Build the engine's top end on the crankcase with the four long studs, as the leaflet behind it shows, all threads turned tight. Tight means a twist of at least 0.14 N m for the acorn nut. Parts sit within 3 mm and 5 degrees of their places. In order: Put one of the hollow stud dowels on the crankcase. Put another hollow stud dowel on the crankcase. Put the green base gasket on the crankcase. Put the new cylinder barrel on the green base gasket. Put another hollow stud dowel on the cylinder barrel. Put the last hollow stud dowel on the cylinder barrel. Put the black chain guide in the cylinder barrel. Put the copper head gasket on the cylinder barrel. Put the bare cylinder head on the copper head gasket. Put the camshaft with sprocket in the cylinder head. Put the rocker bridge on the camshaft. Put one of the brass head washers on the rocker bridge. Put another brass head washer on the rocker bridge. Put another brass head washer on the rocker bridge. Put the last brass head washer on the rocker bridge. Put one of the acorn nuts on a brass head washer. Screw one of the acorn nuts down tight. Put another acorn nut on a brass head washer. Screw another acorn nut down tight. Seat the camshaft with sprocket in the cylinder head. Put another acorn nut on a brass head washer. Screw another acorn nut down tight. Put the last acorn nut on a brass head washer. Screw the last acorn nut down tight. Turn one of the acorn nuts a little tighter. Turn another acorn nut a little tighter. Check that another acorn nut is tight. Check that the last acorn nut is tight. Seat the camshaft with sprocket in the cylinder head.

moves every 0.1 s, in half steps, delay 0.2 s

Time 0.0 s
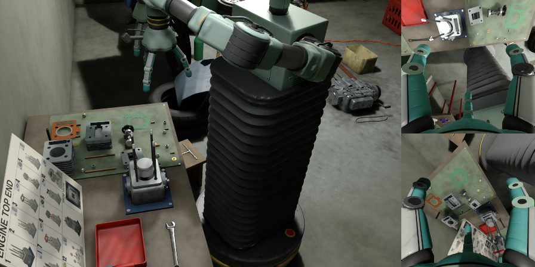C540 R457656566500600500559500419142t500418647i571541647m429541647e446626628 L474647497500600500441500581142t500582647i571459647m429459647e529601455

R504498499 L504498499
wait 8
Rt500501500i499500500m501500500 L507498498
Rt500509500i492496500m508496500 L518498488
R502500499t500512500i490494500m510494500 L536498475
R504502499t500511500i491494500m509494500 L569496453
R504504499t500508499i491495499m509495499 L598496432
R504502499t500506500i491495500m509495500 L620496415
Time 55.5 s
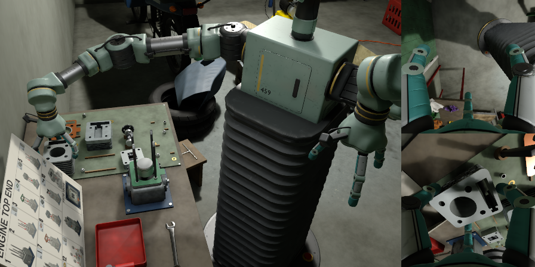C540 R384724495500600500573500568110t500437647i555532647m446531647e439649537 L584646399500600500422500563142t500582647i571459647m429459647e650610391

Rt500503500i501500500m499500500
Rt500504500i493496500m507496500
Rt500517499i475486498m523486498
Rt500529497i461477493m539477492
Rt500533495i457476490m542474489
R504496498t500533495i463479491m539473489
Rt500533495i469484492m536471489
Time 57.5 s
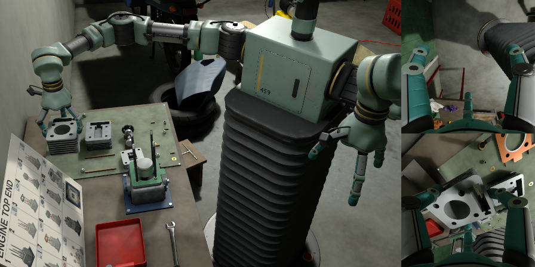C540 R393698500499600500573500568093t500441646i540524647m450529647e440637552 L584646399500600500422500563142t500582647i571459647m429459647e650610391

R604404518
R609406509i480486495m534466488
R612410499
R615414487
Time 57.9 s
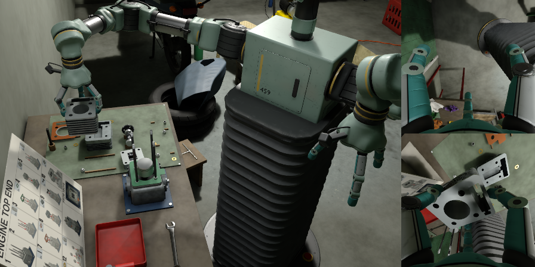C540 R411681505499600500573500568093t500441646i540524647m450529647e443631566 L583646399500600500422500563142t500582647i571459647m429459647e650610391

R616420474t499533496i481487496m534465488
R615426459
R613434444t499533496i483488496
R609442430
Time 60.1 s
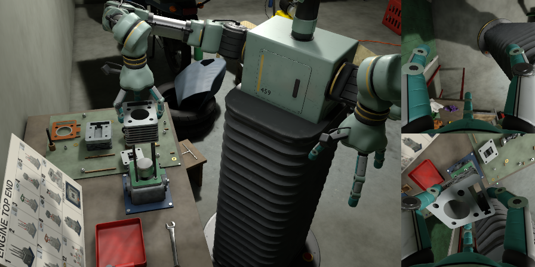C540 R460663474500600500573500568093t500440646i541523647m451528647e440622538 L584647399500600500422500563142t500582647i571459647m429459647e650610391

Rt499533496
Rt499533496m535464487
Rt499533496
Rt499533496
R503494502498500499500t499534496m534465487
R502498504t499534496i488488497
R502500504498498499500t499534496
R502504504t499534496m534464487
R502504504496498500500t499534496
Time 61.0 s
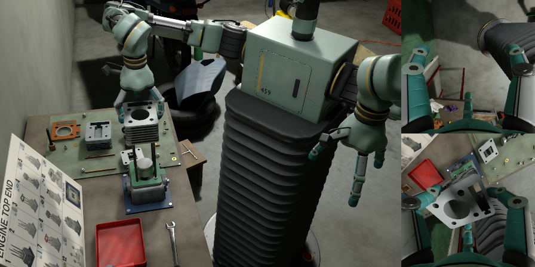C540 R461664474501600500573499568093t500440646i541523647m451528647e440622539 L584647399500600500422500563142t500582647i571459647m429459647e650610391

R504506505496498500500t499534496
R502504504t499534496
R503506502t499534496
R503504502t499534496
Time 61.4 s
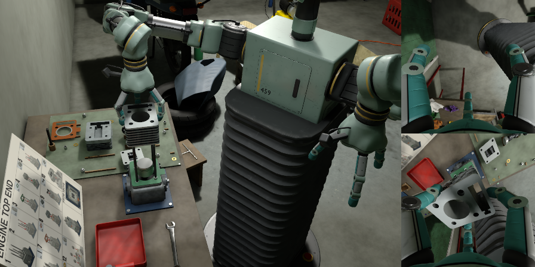C540 R461666474501600499572500569093t500440646i541523647m451528647e440624540 L584647399500600500422500563142t500582647i571459647m429459647e650610391

R503506502t499534496
R502504501t499534496
R502506501t499534496
R503504502t499534496i489488497
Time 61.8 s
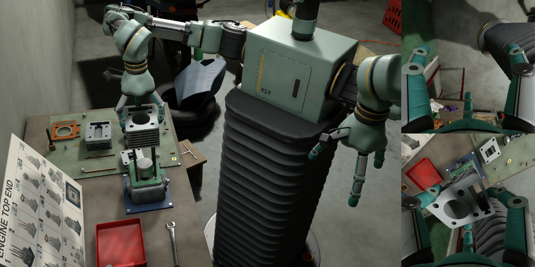C540 R461668474501600499572500569093t500440646i541523647m451528647e440625540 L584647399500600500422500563142t500582647i571459647m429459647e650610391

R503504502t499534496
R503500502t499534496
Rt499534496
Rt499534496
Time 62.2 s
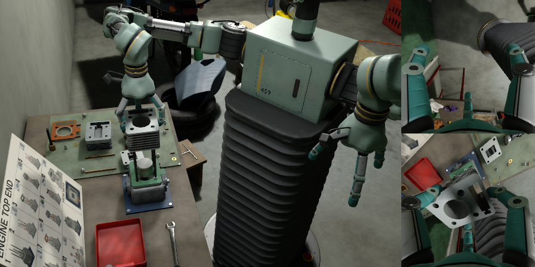C540 R461671474501600499572500569093t500440646i541522647m451528647e439626540 L584647399500600500422500563142t500582647i571459647m429459647e650610391

Rt499534496
Rt499534496
Rt499534496i488488497
R502502501t499534496
R502516501t499534496
R501536503500498500500t499534496
R501548503t499534496
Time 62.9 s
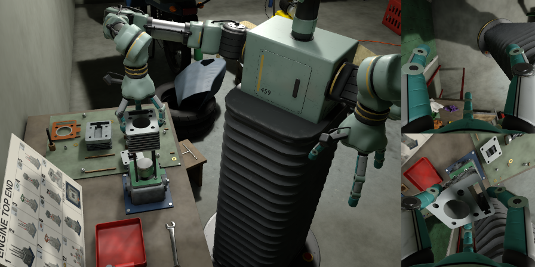C540 R461672474501600499572500569093t500440646i541522647m451528647e439627540 L584647399500600500422500563142t500582647i571459647m429459647e650610391

R502558504t499534496
R503560502t499534496
R503554502t499534496
R502542501t499534496m535464487
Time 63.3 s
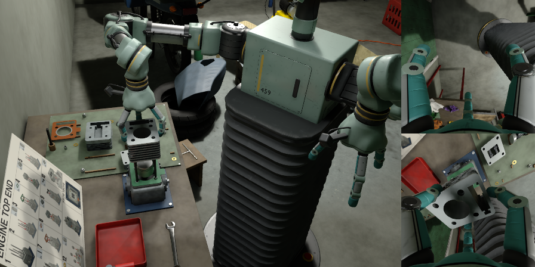C540 R461682474501600500571500570093t500440646i541522647m451528647e439632541 L584647399500600500422500563142t500582647i571459647m429459647e650610391

R501530503t499534496
R502526501t499534496m534465487
R503530502t499534496m533465487
R503540502t499534496m534465487
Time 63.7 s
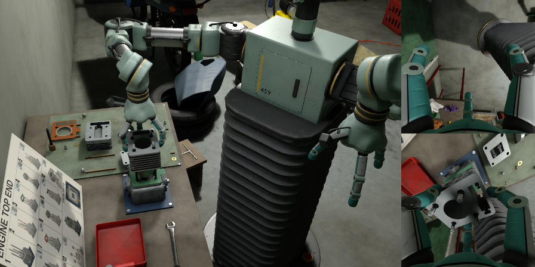C540 R461691474501600500572500570093t500440646i541522647m451528647e439638541 L584647399500600500422500563142t500582647i571459647m429459647e650610391

R502542504t499534496
R501536503t499534496m535464486
R503522502t499534496m534465487
R503508502t499534496m533465487
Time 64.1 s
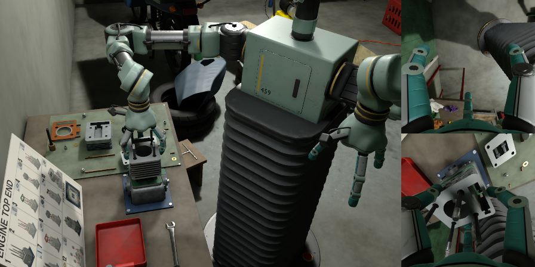C540 R461700474501600499571500570093t500440646i541522647m451528647e439642542 L584647399500600500422500563142t500582647i571459647m429459647e650610391

Rt499534496
Rt499534496m534465487
Rt499534496
Rt499534496
R502494501t499534496
R502496501t499534496
R502500501t499534496
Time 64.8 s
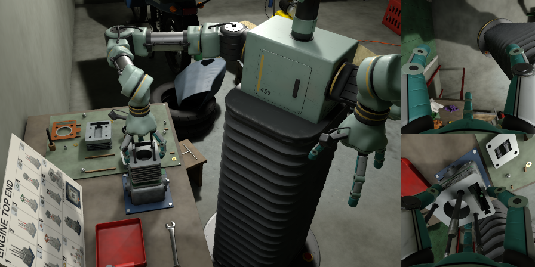C540 R461702474501600499572500570093t500440646i542522647m451528647e439644542 L584647399500600500422500563142t500582647i571459647m429459647e650610391

R502502501t499534496
R502504501500500500500t499534496
R502504501t499534496i487489497
R502502501t499534496
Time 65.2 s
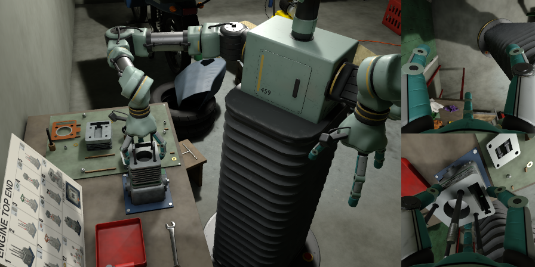C540 R461704474501600499571500570093t500440646i542522647m451528647e439645542 L584647399500600500422500563142t500582647i571459647m429459647e650610391

R502500501t499534496
R503498502t499534496
Rt500535494i463482485m544476484
Rt500538491
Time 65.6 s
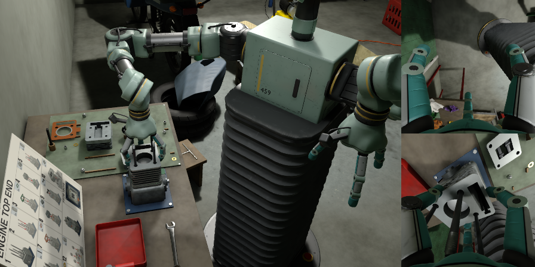C540 R461705474501600500572499569086t500444647i539518646m453526647e439645541 L584646399500600500422500563142t500582647i571459647m429459647e650610391

R501494498500500500500t500538491m544474483
R508494491498496499500t500537491m541469483
Rt500536491
Rt500535491m537463483
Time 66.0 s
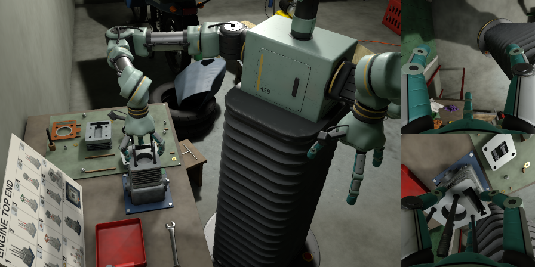C540 R459705477501600501575499567074t500449646i528515643m462536646e439645543 L583646400500600500422500563142t500582647i571459647m429459647e649610391

Rt500535491i475486488
Rt500535491
hold
R515530490501488498500t500529489i481490485m527465478
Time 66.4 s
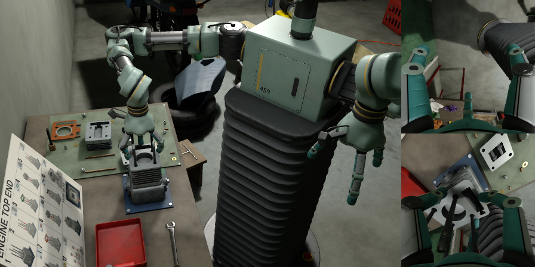C540 R459704477500600502576499565071t500450646i526514641m468539645e439645542 L583646400500600500422500563142t500582647i571459647m429459647e650611391

R491516492t500510489i494497482m517475472
R499510495498490499500t500510482i493496484m514487478
R510502487494486499500t500508485i493499490m509493488
R516502489496486500500t500498502i505507510m494502509
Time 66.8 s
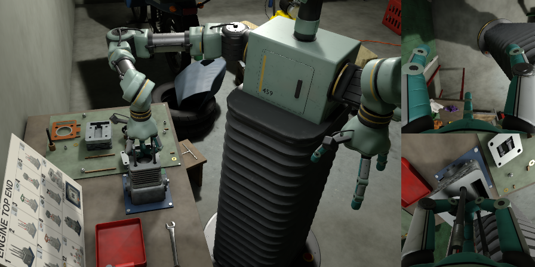C540 R461705473501600501572499570001t500487633i506500624m495505625e439645540 L584647398500600501422499563142t500582647i571459647m429459647e650611391

R514504492497490501500t500502505i503507511m495501510
R509508496500496500500i502506509m496500508
R505510499500502500500t500504502i499501504m501499503
R503514502500506500500t500505500i498499502m503498501
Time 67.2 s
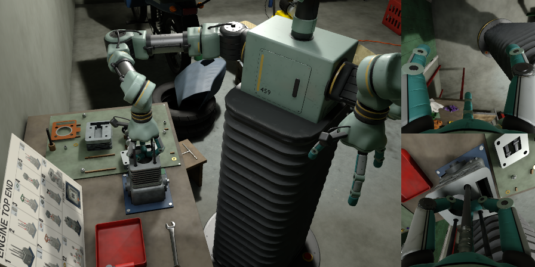C540 R463706471501600498567501575006t500487632i509504630m491505631e439646539 L584646399500600500422500563142t500582647i571459647m429459647e650610391

R502512504t500506500i497498502m504498501
R503510507t500506499i497498501m504498500
R502510508501498498500i496498500m504498500
R501510510501494498500t500507495i492495493m509495493
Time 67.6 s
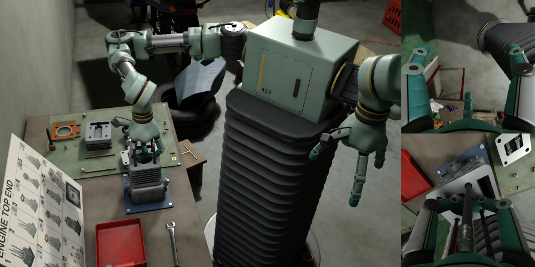C540 R463706471501600498568501573000t500492633i507504632m493504633e439647538 L584647399500600500422500563142t500582647i571459647m429459647e650610391

R501508510t500513490i484491485m517490485
R499508509t500518485i479488477m522487477
R499506509502500501500t500515488i481489481m519489481
R500506504502504501500t500513490i484490485m517490484
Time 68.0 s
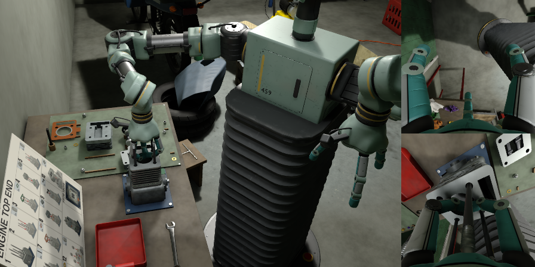C540 R463706471502600498567501574000t500495630i504502629m496502629e439647539 L584647399500600500422500563142t500582647i571459647m429459647e650610391

R499508502500506500500
R501508503498502499500t500512490i488489486m517493485
R502508504498498499500t500510490i494490490m517498487
R502510504t500506494i500492495m513502492
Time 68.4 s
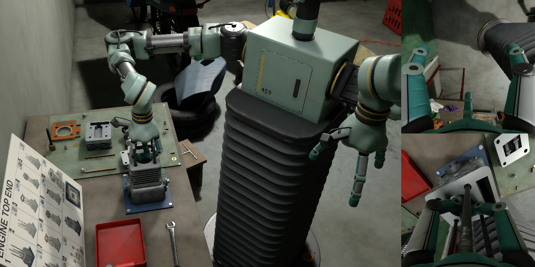C540 R463706471501600499569501573000t500496630i496503625m494495627e439646538 L584647399500600500422500563142t500582647i571459647m429459647e650610391

Rt500502497i505495499m508505497
Rt500498500i510497503m503508501
Rt500495502i513499506m500511503
Rt500495502i512499506
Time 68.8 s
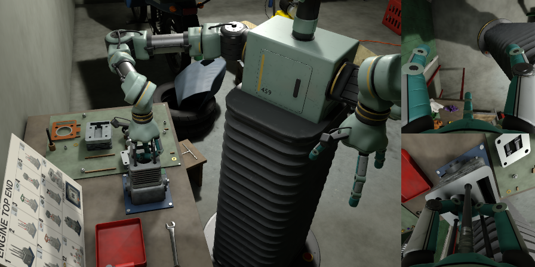C540 R463706471501600498568501574000t500495630i497505625m491494628e439647539 L584647399500600500422500563142t500582647i571459647m429459647e650610391

Rt500497500m502509502
Rt500502498i501497499m504501498
Rt500510493i489493491m513494490
Rt500516487i481489482m520489481
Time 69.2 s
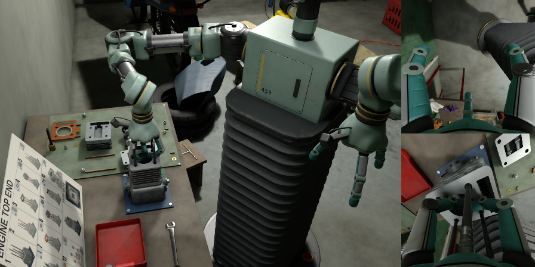C540 R463706471501600498568501574004t500490632i508504630m491505630e439647539 L584647399500600500422500563142t500582647i571459647m429459647e650610391

Rt500515489
Rt500508495i489495491m510493491
Rt500503499i493499497m502496499
R501500503500500500500t500499500i494503499m497498501
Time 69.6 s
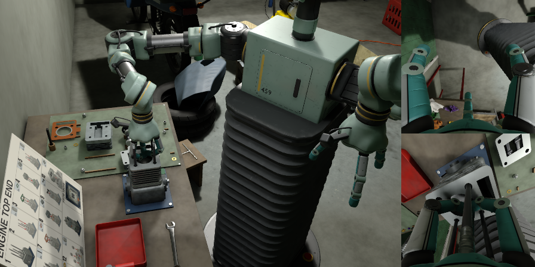C540 R463706471501600498568501574000t500496627i506498625m501504624e439647539 L584647399500600500422500563142t500582647i571459647m429459647e650610391

R501502503t500492502i502508502m489503504
R501504505t500483504i511514505m480509507
R501500505t500480504i515516505m477510507
R501494505501504498500t500486503i511511504m484506505
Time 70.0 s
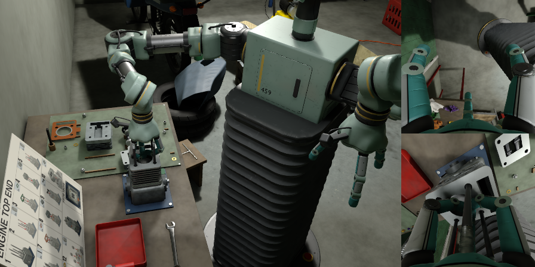C540 R463706471501600498568501574001t500491629i510499627m498506626e439646538 L584647399500600500422500563142t500582647i571459647m429459647e650610391

R500482504504514500500t500495501i508507504m491502503
R500458504504518500500t500501500
R499422502t500509496i494497497m506496496
R501392503t500503500i501501501m499501501
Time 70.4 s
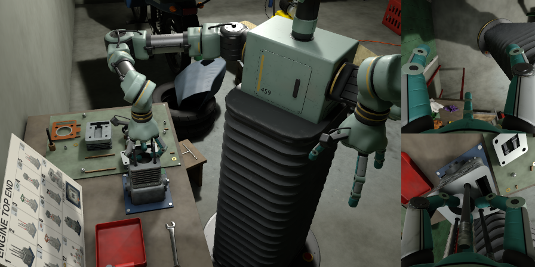C540 R463705471501600499571500570032t500475633i520511631m480512632e439646538 L584647399500600500422500563142t500582647i571459647m429459647e650610391

R502372508i501501500m499501500
R502384532t500505498i494497496m506497497
R501426577500498500500t500513492i483490488m517490488
R499478618t500516489i479488484m521488484
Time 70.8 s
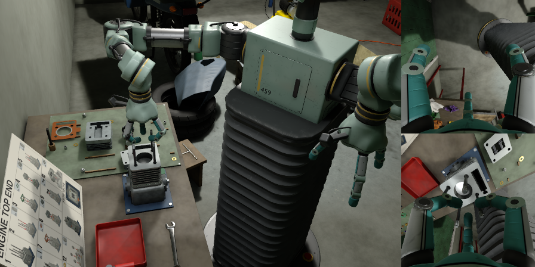C540 R462685472500600500574500568028t500480632i520511631m480511631e439637538 L584646399500600500422500563142t500582647i571459647m429459647e650610391

R494516639500496500500t500496503i504503504m496502504
R490536641t500489507i510506509m490506509
R489548636502494501500t500490507i510506510
R489554631502494501500i505503505m495503504
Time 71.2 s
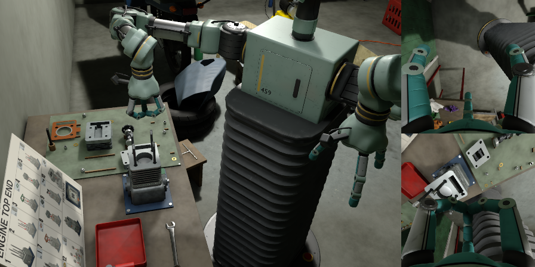C540 R462682492500600499573501569006t500488628i509505626m491505626e440633555 L584646399500600500422500563142t500582647i571459647m429459647e650610391

R492558630503494499500
R492560630501494498500
R495562630500494500500
R499566627500494500500
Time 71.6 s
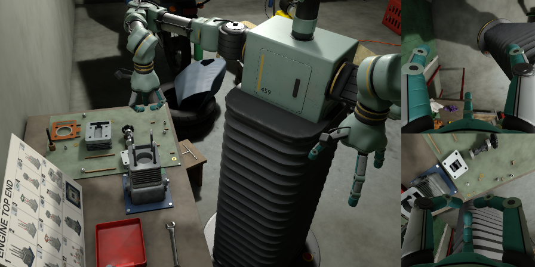C540 R459692516500600500570500571023t500480633i517510633m483509632e450638583 L584646399500600500422500563142t500582647i571459647m429459647e650610391

R503570623500494500500e601496604
R509576617500494500500e600496590
R518584611499494502500e598496575
R528590601e584492557
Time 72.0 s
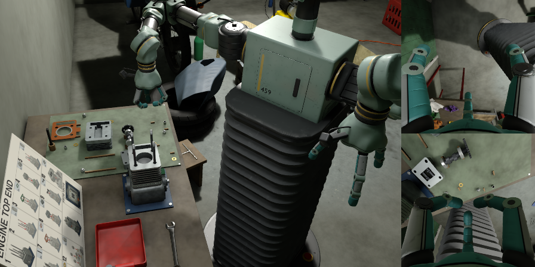C540 R459705539501600500567500574023t500480633i517510633m483510632e468638606 L584646399500600500422500563142t500582647i571459647m429459647e650610391

R540596585502496501500e563496542
R545592562502496501500e536506522
R545582534
R536564514
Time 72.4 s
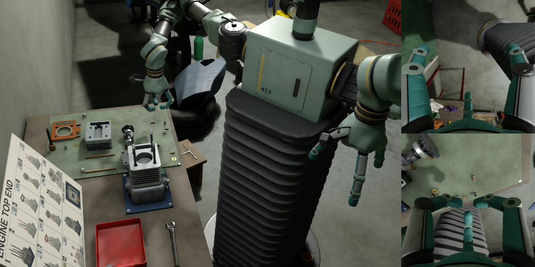C540 R464722557500600500565500576023t500480633i517510633m483510632e485637618 L584646399500600500422500563142t500582647i571459647m429459647e649610391

R524544503
R513528501
R507514500
hold
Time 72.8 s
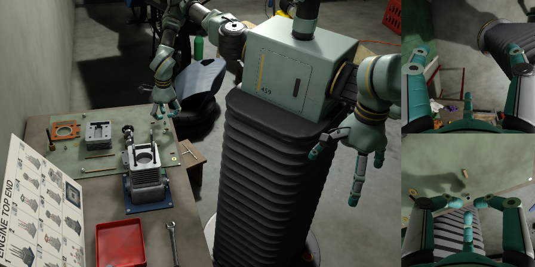C540 R470734560500600500564500577023t500480633i517510633m483510632e485639618 L583647399500600500422500563142t500582647i571459647m429459647e649610390

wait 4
R500498500
hold
hold
hold
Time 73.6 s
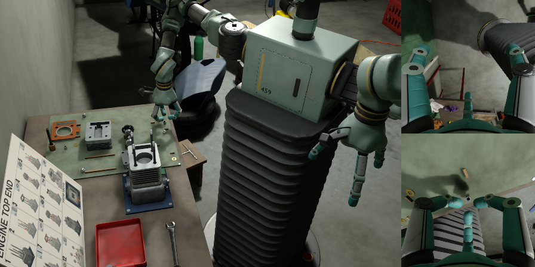C540 R470735559500600500564500577023t500480633i517510633m483510632e484639618 L584646399500600500422500563142t500582647i571459647m429459647e649610391

R499514502500498500500
R496528502500496500500
R496534502
R496530502
R501520503
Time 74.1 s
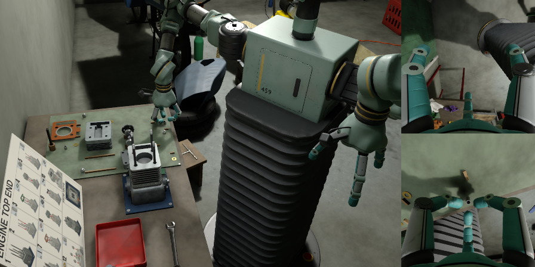C540 R470738560500600500563500578023t500480633i517510633m483510632e483640617 L584646399500600500422500563142t500582647i571459647m429459647e649610391

R502508501
hold
hold
Rt500505500i496498500m503498500
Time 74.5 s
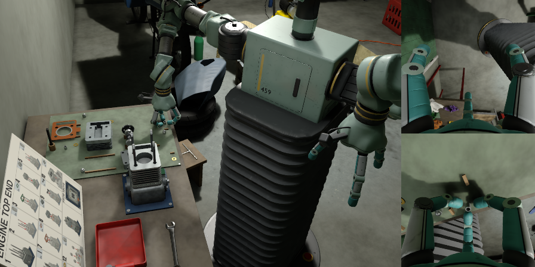C540 R469742560500600500563500578023t500480633i517510633m483510632e480641615 L584646399500600500422500563142t500582647i571459647m429459647e649610391

Ri495497500m504498500
Rt500505500m504498500
Rt500504500i495497499m504498500
Rt500504500i495497500m504498500
Rt500504500m504498500
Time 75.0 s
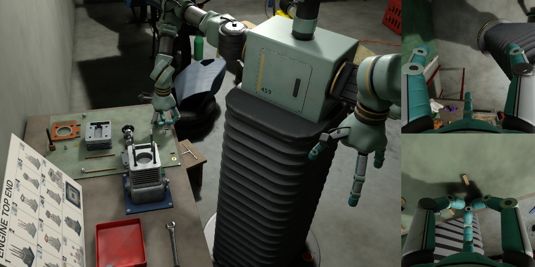C540 R469742560500600500563500578015t500485633i513508633m486508632e480641615 L584646399500600500422500563142t500582647i571459647m429459647e649610391

Rt500504500i498499500m504497500
Rt500504496i494496494m507496495
Rt500509492i487492487m513492488
Rt500513489i482489482m518490482
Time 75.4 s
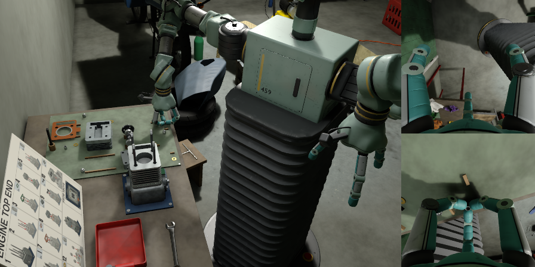C540 R469742560500600500563500578008t500489633i510506634m489506633e480641615 L584646399500600500422500563142t500582647i571459647m429459647e649610391

Ri483490485m517491485
Rt500512491
hold
hold
R500484500
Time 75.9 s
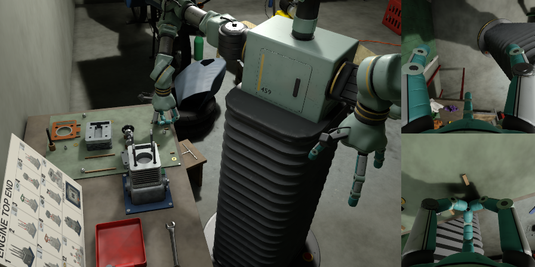C540 R469742560500600500563500578006t500489631i509505632m490506632e480641615 L584646399500600500422500563142t500582647i571459647m429459647e649610391

R497464501
R484434495500504500500
R470408484500508500500
R461392460500516500500
R462386435500520500500
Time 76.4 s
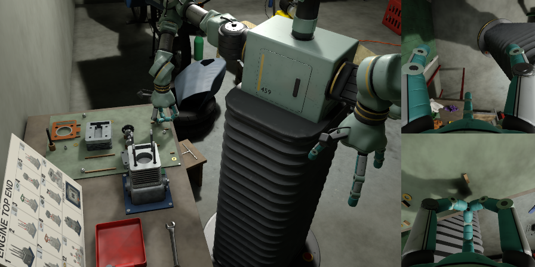C540 R468737559500600500563500577006t500489631i509505632m490506632e482639617 L583646399500600500422500563142t500582647i571459647m429459647e649610391

R466392412500524500500
R471398396500526500500e419516440
R477406386501528498500
R485412381501530498500
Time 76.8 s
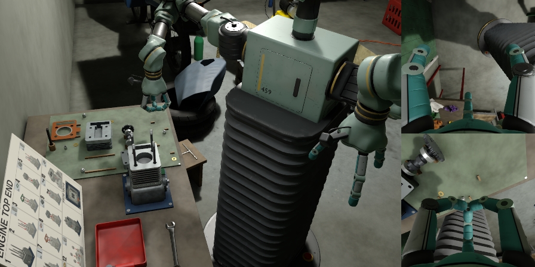C540 R461717549500600500572500570006t500489631i509505632m490506632e478637614 L584646399500600500422500563142t500582647i571459647m429459647e649610391

R489418377501532498500
R493424375500532500500
R494428373500530500500
R495430371500530500500
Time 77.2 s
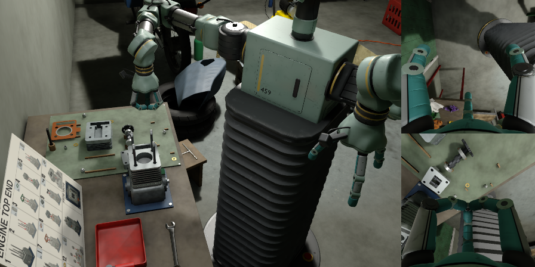C540 R457701528501600501584499555006t500489631i509505632m490506632e460639598 L583646399500600500422500563142t500582647i571459647m429459647e649611391

R495434369500528500500e433474358
R495436369500528500500e446468356
R492444369500524500500
R493452375500522500500
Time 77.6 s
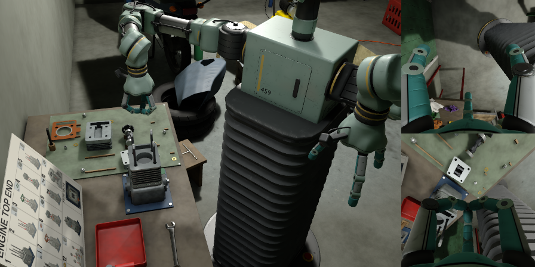C540 R456689504501600501592499538006t500489631i509505632m490506632e445637573 L584646399500600500422500563142t500582647i571459647m429459647e649610391

R493468391498516499500
R492482412497510501500
R494500443
R496510472499502502500
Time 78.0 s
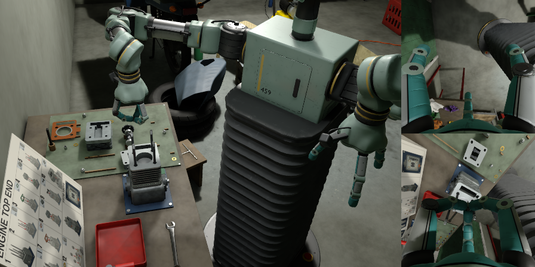C540 R454680481502600501597498525006t500489631i509505632m490505632e439631549 L584647399500600500422500563142t500582647i571459647m429459647e650610391

R498512492
R500506500
hold
hold
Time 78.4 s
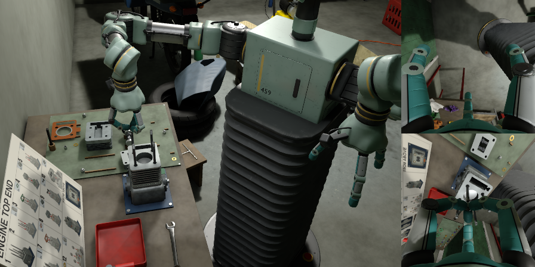C540 R453681473501600501597498522006t500489631i509505632m490506632e439632541 L584647399500600500422500563142t500582647i571459647m429459647e650610391

R502498501
hold
hold
hold
Rm518491484
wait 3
R501498503
hold
hold
R502500504
R501504505
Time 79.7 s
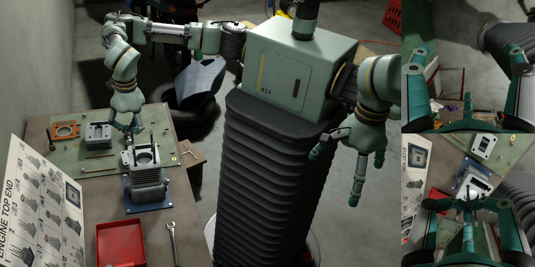C540 R453681473501600500597499522006t500489631i509505632m490506632e439632542 L584647399500600500422500563142t500582647i571459647m429459647e650610391

R501506505
R501506503
R502506501501494498500
R502506501501486498500
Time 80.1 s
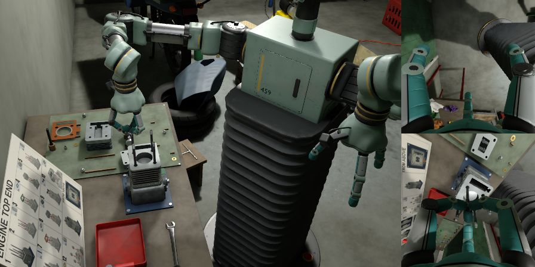C540 R453682474501600500597499522006t500489631i509505632m490506632e439633542 L584647399500600500422500563142t500582647i571459647m429459647e650610391

R502504501500474500500
R501504503500466500500
R501504503500460500500
R499506502500456500500
